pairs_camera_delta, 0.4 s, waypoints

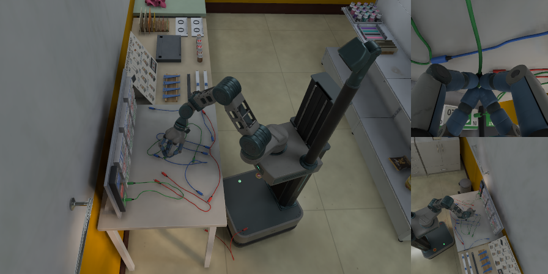R -199 90 1588, -42 84 35, 17 45 -88, 6, tips 0 -15 154, 14 0 154, 0 9 152, -10 0 152. Base. Camera 2189, 4 -61 -79

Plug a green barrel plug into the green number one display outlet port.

position x=-98 y=+29 z=-17 rotation rx=-0.4 ry=+19.1 rz=+24.5 grip=-6 thumb thumb_x=+0 thumb_y=+21 thumb_z=-14 index index_x=-32 index_y=+0 index_z=-25 middle middle_x=+0 middle_y=-27 middle_z=-21 ring ring_x=+26 ring_y=+0 ring_z=-20 | base forward=+0 left=+0 turn_left=+0.0
